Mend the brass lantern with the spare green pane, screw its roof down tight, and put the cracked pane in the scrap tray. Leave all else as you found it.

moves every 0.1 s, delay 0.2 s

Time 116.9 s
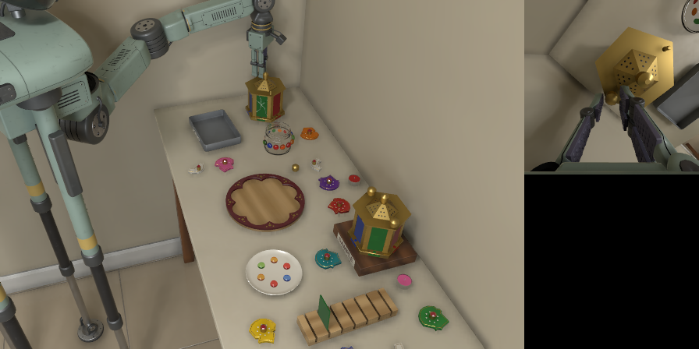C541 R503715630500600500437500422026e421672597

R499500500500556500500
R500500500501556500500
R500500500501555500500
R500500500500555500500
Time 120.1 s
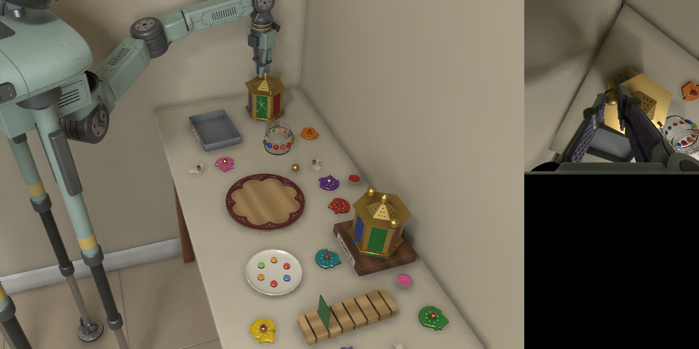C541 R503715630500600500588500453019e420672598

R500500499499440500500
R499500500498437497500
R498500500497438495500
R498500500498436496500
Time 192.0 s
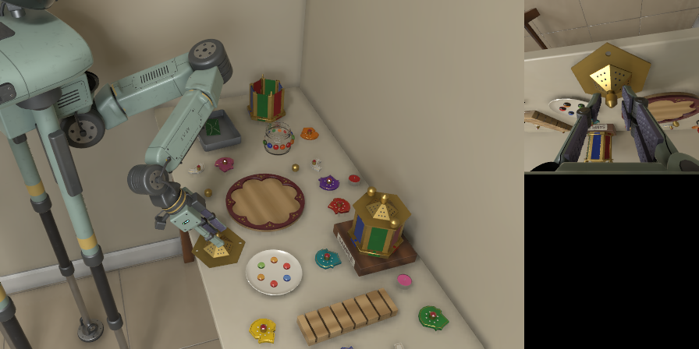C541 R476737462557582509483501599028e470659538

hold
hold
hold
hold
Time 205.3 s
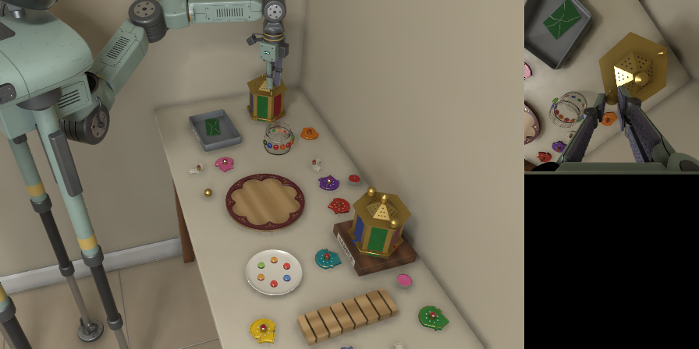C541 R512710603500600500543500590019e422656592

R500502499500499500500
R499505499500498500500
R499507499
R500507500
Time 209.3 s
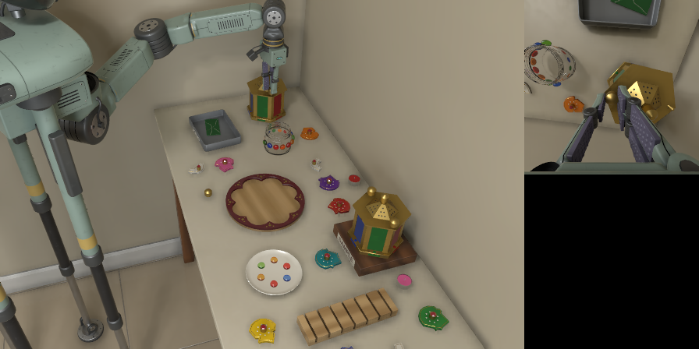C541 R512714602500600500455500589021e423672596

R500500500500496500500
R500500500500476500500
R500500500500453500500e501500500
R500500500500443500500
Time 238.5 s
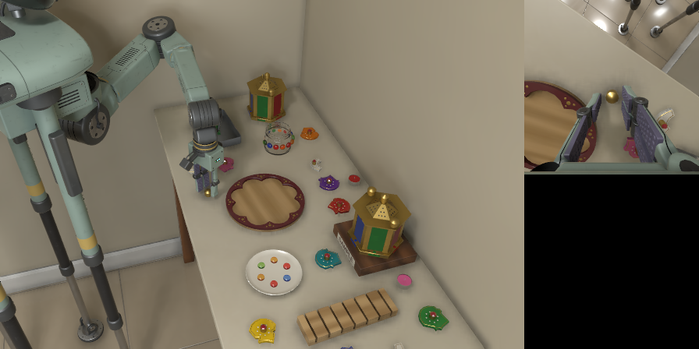C541 R466741510499600500424500565033e430669592

R500500500500500500476
hold
hold
hold
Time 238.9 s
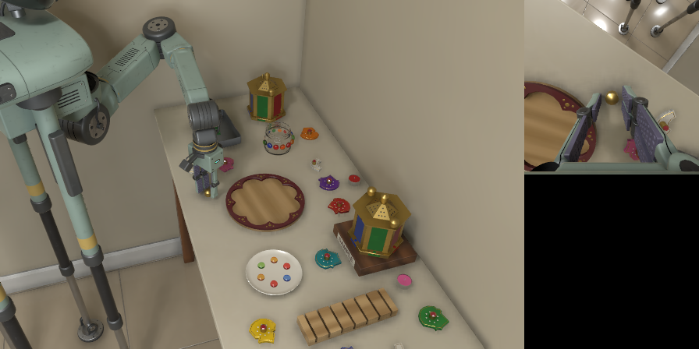C541 R466741510500600500424500565029e430669592

hold
hold
hold
hold
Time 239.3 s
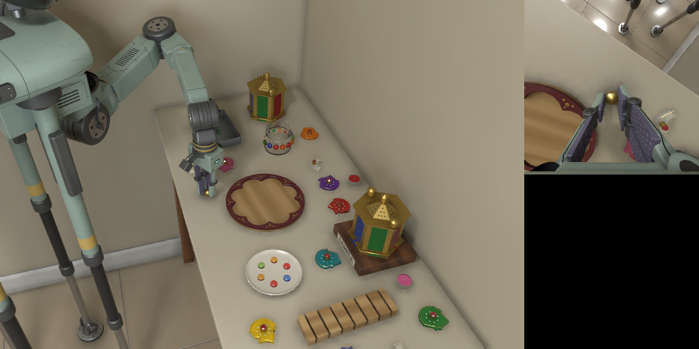C541 R466741510500600500424500565019e430669592

hold
hold
R500493500
R501484500
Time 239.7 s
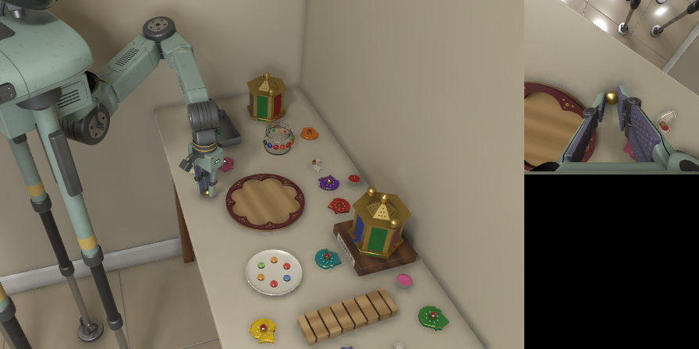C541 R466741510500600500424500565019e430669592

R501472502500498500500
R501462505500496500500
R503455510500493500500
R505452516500488500500
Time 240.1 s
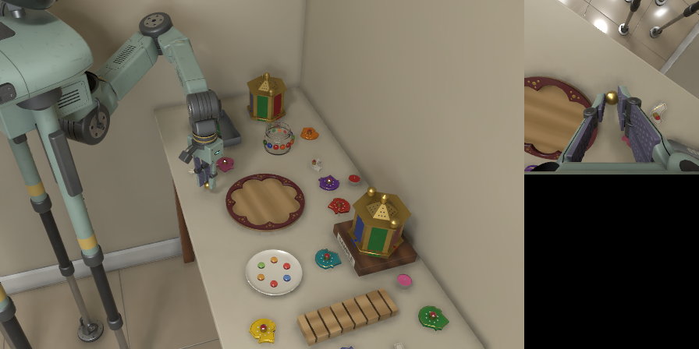C541 R467730511500600500423500563019e427664592

R508455524500481501500
R511459533500475501500
R513466542500468500500
R515474549501463500500
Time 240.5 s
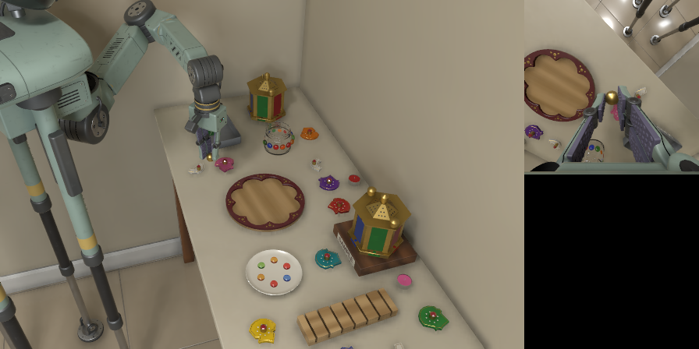C541 R470710521500600500409500541019e417655594

R517483554501459500500e477502507
R518491557500456500500e480506507
R519496560500454500500e480498503
R519498561501453500500e483491499
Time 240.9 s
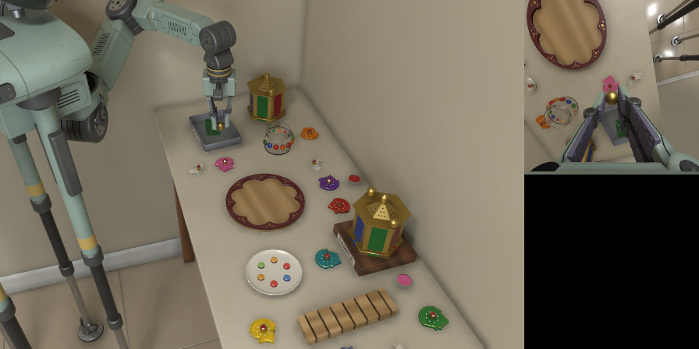C541 R477702544500600499402499482019e405654597

R519499561502453500500e489492498
R519500560502454500500e498506503
R519500560501454500500e503508503
R520500560501453500500e506502500
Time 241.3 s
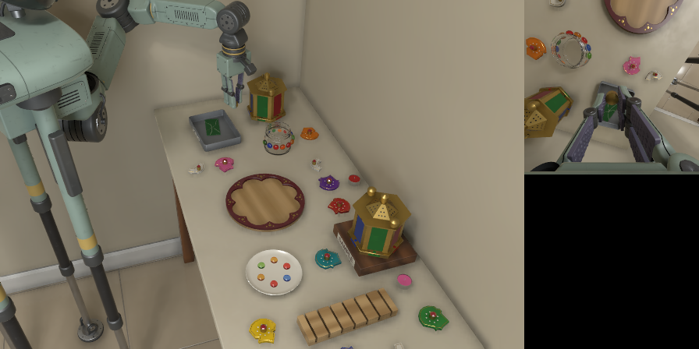C541 R486701570499600499436499423019e401653597

R519499559502454500500e509496497
R519499561502453499500
R520500561501453499500
R520500561501454500500
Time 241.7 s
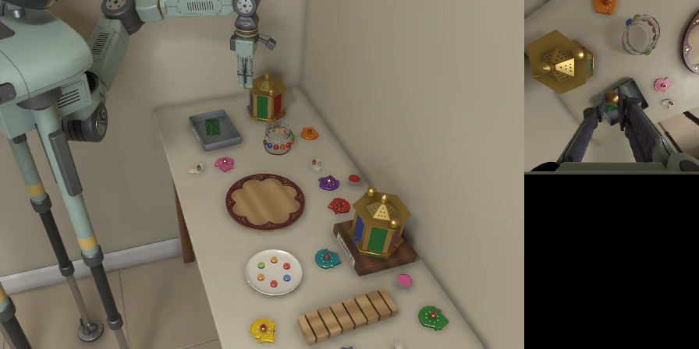C541 R494701596499600499501499400019e405653596

R519501559502455500500
R518503556502456500500
R515513546502464500500
R511523532502475500500
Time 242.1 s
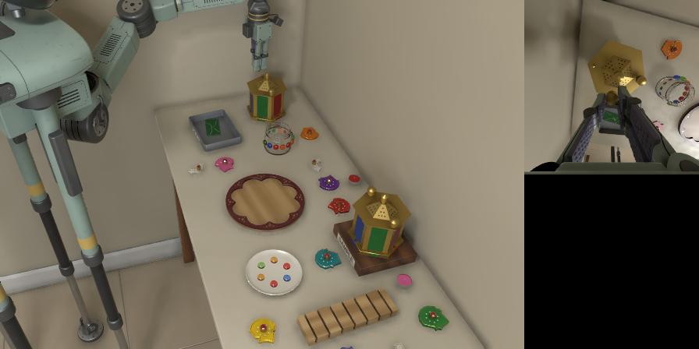C541 R502701621499600499564499423019e418655593

R506524515501488500500
R503519505501496499500
R502510500
R501503499
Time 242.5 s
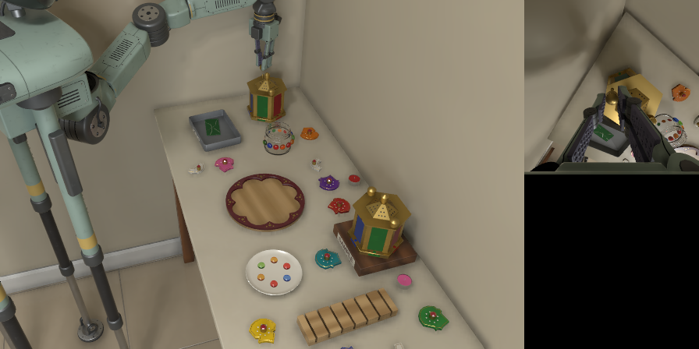C541 R505710630500600500580500440019e423660593

hold
hold
R499503500
R498506500
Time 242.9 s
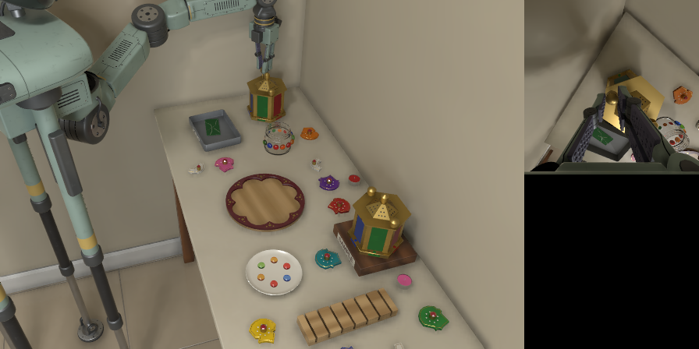C541 R505710630500600500580500440019e423660593

R499507500500499501500
R500507499
R500506499500500500500
R500506500
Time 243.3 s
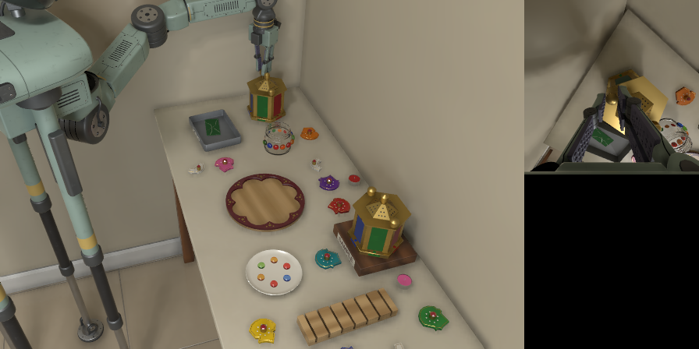C541 R505713630499600500580500440019e422661594

hold
hold
R500502500500523500500
R500502500500546500500
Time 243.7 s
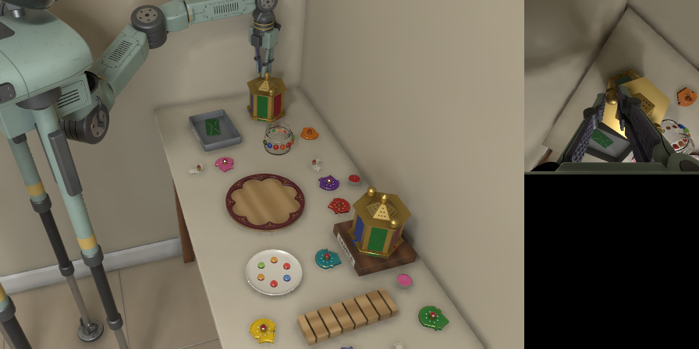C541 R504714630500600500580500440019e422662594

R501502500500554500500
R501502500499556500500
R501502500499556500500
R500502500500556500500
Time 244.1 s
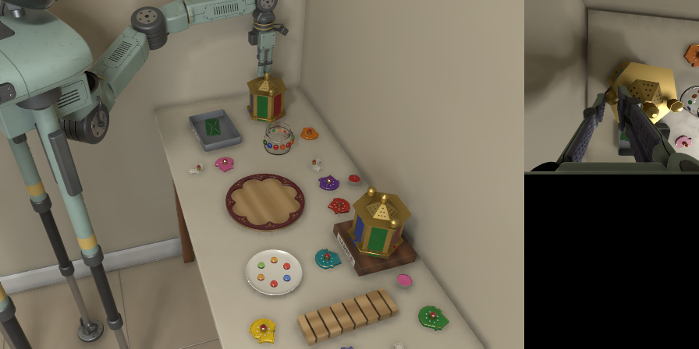C541 R504714630500600500519500402019e422664595

R500502499500557500500
R500502499499555501500
R500502499499556501500
R500502499500556500500
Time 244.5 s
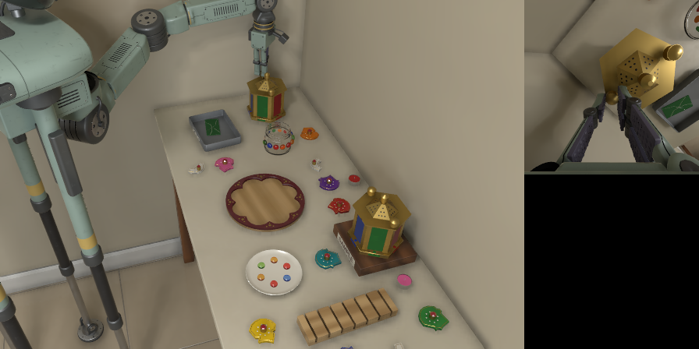C541 R505714630500600500441500419019e422665595

R500502499499556500500
R500502499499557501500
R500502499500556501500
R500502499500556501500
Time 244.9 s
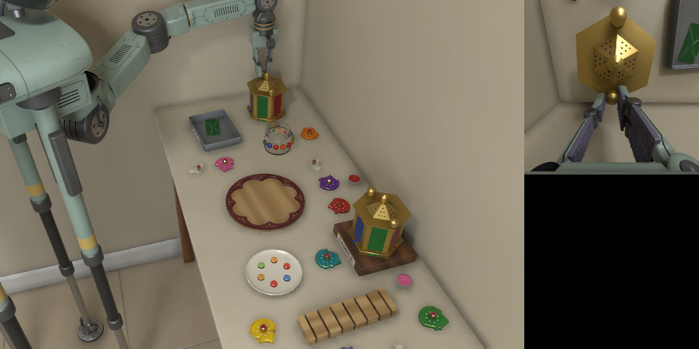C541 R505714630500600500401500489019e422667596

R500502499500555501500
R499502499500552501500
R499502500500534501500
R500502500500514501500
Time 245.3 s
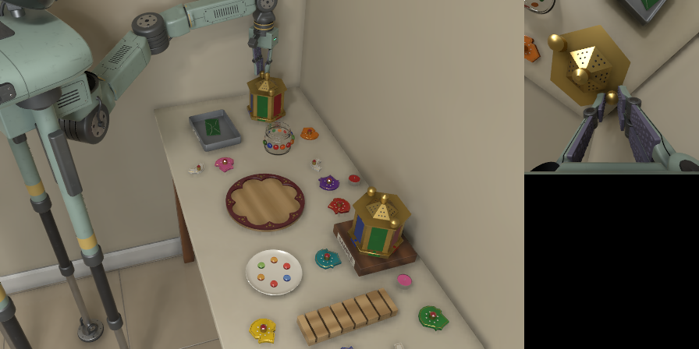C541 R505714629500600500423500563019e422668596

hold
hold
R500502500500500501510
R499502500500500501508
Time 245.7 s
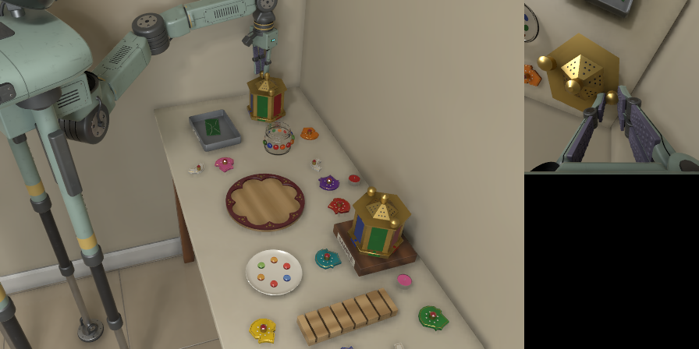C541 R505714629500600500431500572019e422668596

hold
hold
R500500500500496500500
R501500500500477500500
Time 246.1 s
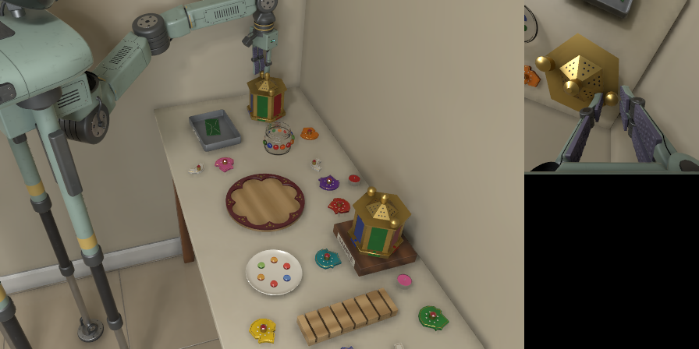C541 R504715629499600500431500572027e422668596

R501500500500456500500
R500499500500448500500
R500500500500445500500
R500500500500444500500
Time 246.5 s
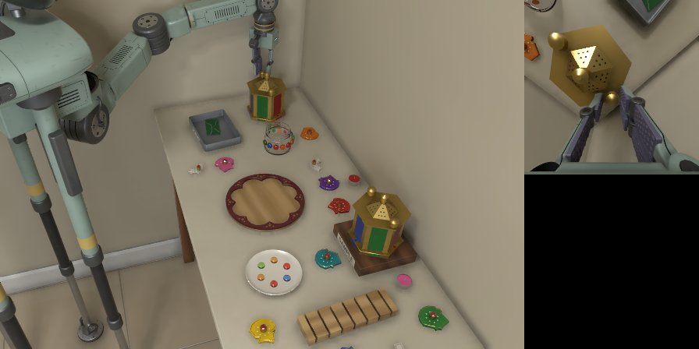C541 R505715629499600500404500528027e422668596

R500500500501444500500
R500499500501444500500
R500500500500445500500
R500500500500444500500
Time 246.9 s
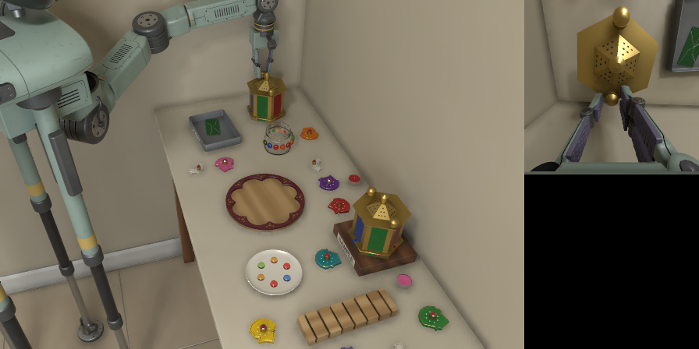C541 R505715629499600500415500448027e422666595

R500500500500444500500
R499500500500444500500
R499500500500444500500
R500500500500445500500
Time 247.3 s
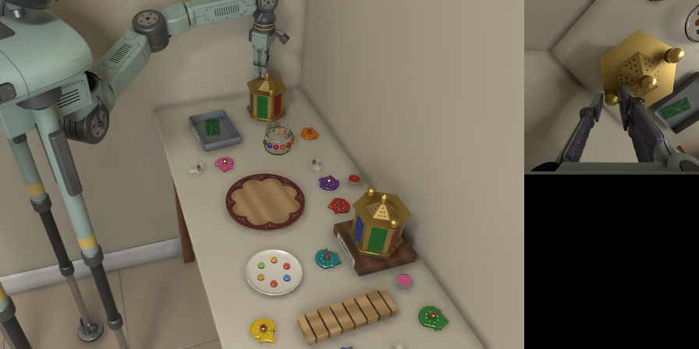C541 R505715629499600500482500402027e422665595

R500499500501445500500
R500499500501444500500
R500500500500448500483
R500500500500468500500
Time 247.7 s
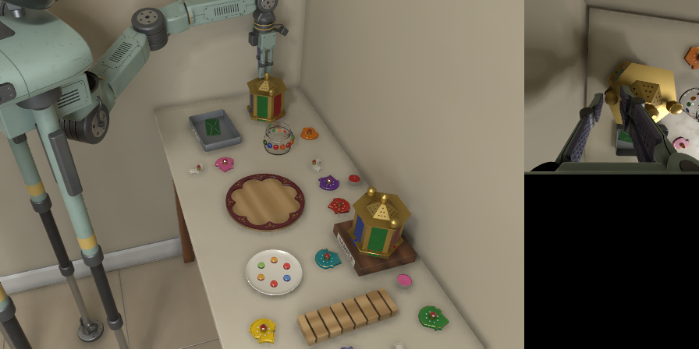C541 R504714629500600500560500420027e422663595

R500500500
hold
hold
hold
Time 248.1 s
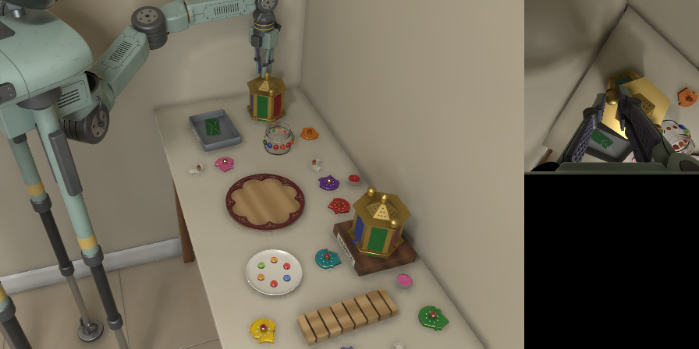C541 R504715630499600500580501440020e422663595

hold
hold
R500500500500503500500
R500500500500523500500
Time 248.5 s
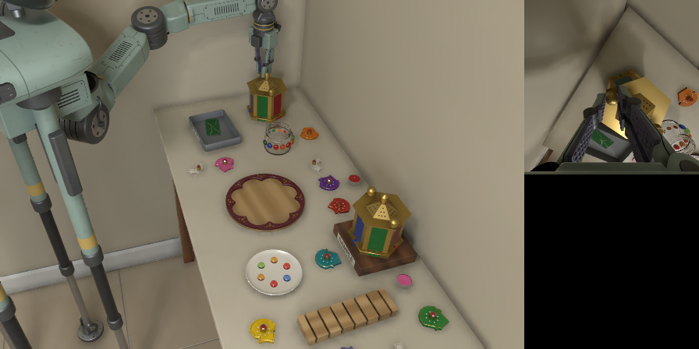C541 R504715630499600500580501440019e422663595

R500500500499544500500
R500500500499554500500
R500500500500555500500
R500500500499555500500
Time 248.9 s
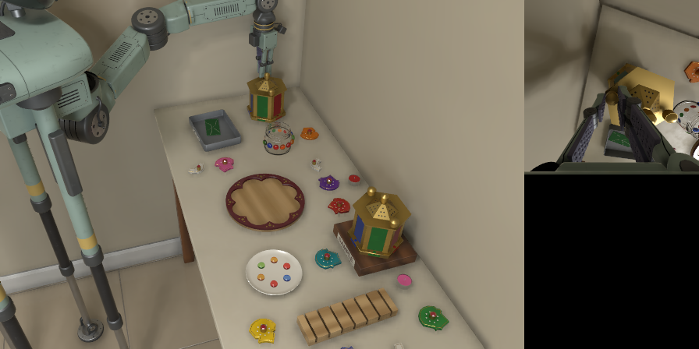C541 R504715630499600500538500408019e422664595

R500500500499556500500
R500500499499555500500
R500500499499555500500
R500500499499556500500
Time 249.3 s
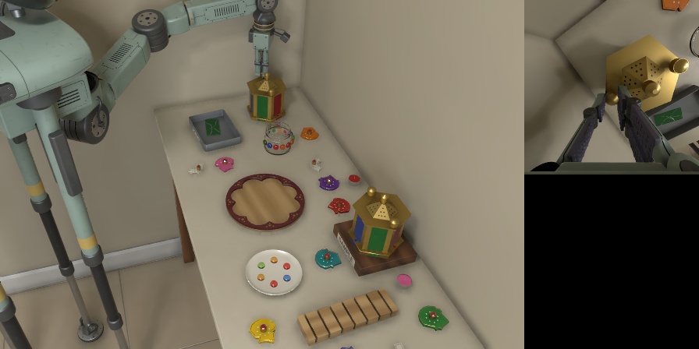C541 R505715630499600500458500409019e422666595

R500500499499555500500
R500500499499556500500
R500500499499555500500
R500500499500556500500
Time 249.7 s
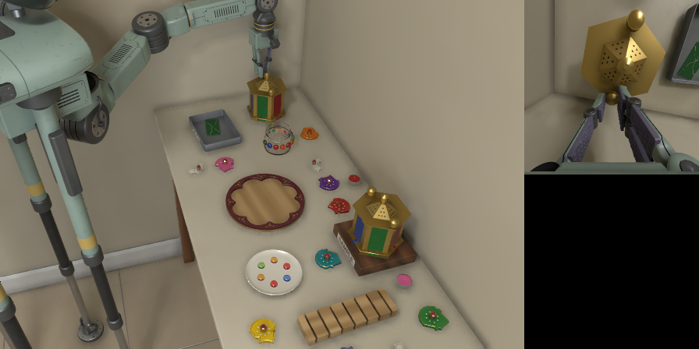C541 R505715630500600500405500469019e422667596

R500500499500556500500
R500500499499554501500
R500500499500552501500
R500500499500533500500
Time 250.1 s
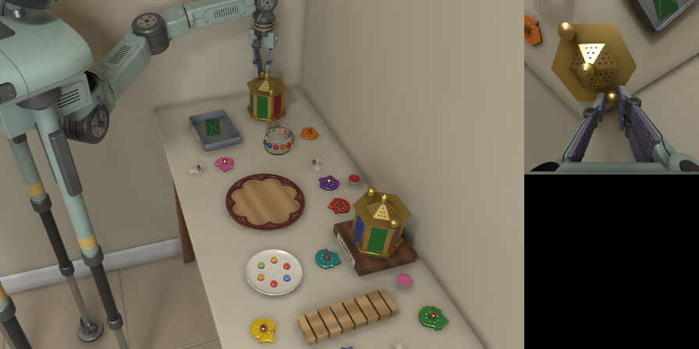C541 R505715630500600500413500549019e422668596

R500500500500511500500
hold
hold
R500500500500500500510
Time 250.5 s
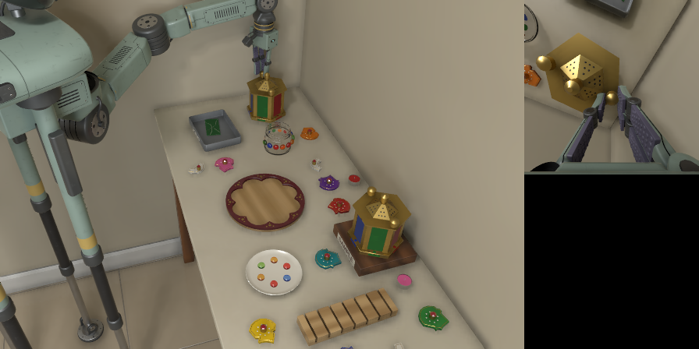C541 R505715629500600500431500572019e422669596

R500500500500500500508
hold
hold
R500500500500496500500
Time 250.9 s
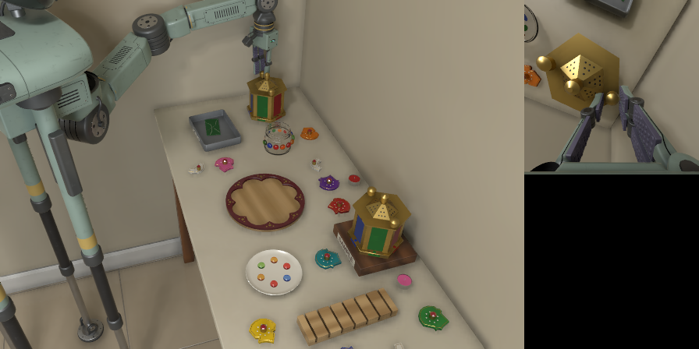C541 R505715629500600500431500572027e422669596

R500500500500477500500
R500500500500456500500
R500500500500447500500
R500500500500446500500
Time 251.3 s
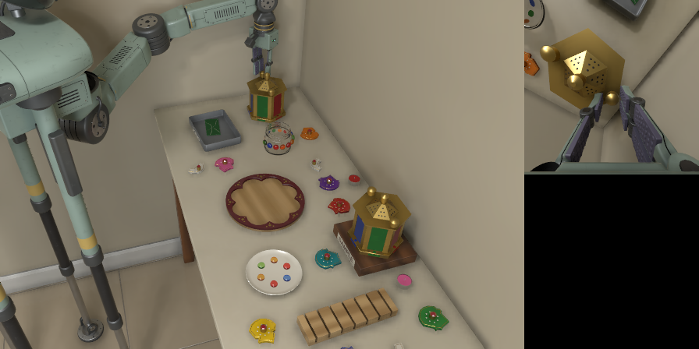C541 R505715629500600500411500545027e422668596

R500500500500445500500
R500500500500445500500
R500500500500444500500
R500499501500445500500
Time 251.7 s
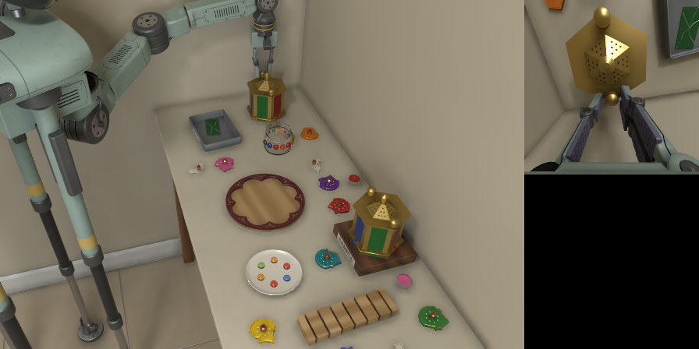C541 R505715629500600500406500466027e422667596

R500499501500444500500
R500500500500444500500
R499500500500444500500
R499500500500445500500
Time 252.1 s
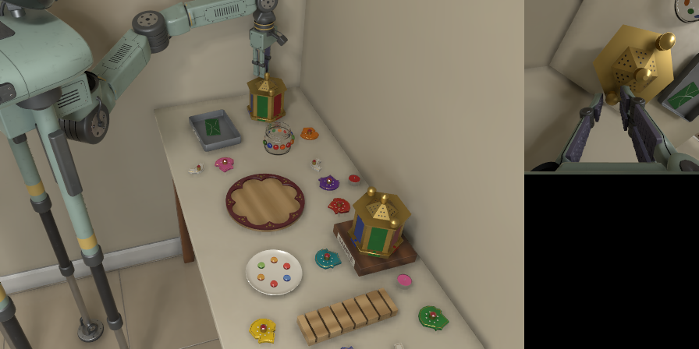C541 R505715630500600500462500407027e422666595

R500500500500445500500
R500500500500445500500e500492498
R500500500500444500500
R499500500500448501483
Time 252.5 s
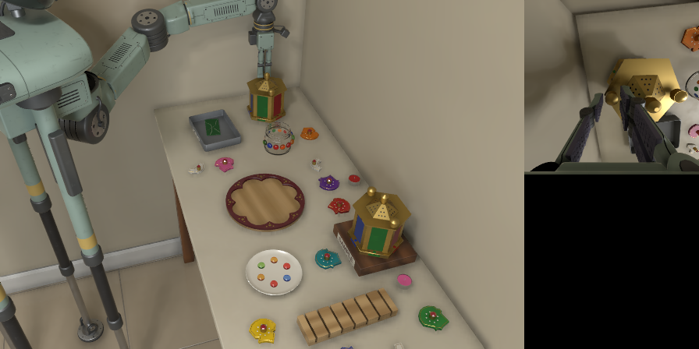C541 R505715630500600500541500409027e422664595

R500500500500468500500
hold
R500500500500498500500
hold
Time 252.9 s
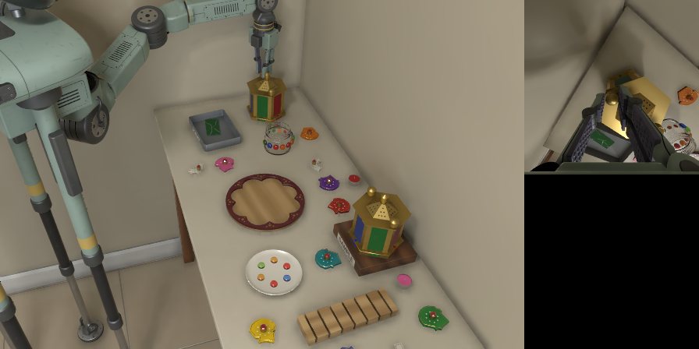C541 R505715630500600500580500440020e422662594

hold
hold
hold
R500500500500504500500
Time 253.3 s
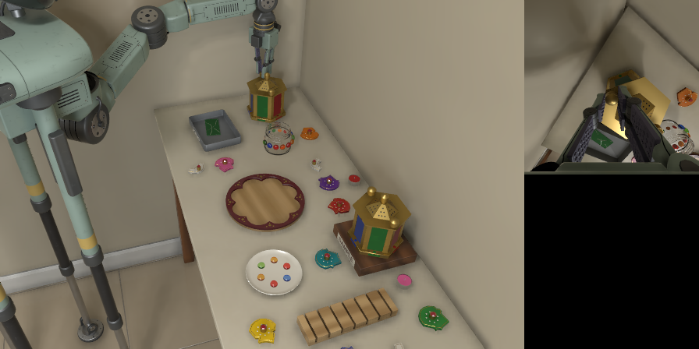C541 R505715630500600499580500440019e422662594

R500500500500523500500
R500500500500544500500
R500500500500554500500
R500500500500555500500
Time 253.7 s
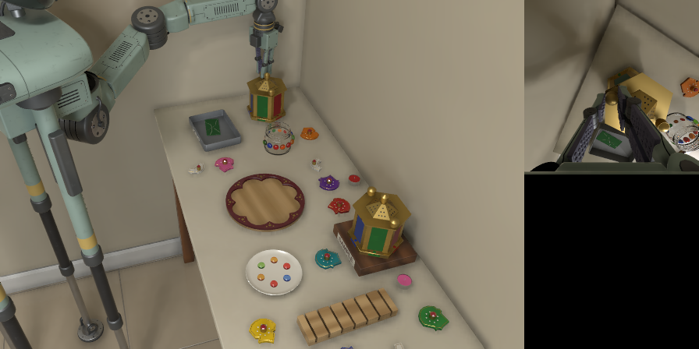C541 R505715630500600500556500417019e422663595

R500500500500555500500
R500500500500556500500
R500500500500555500500
R500500500500555500500
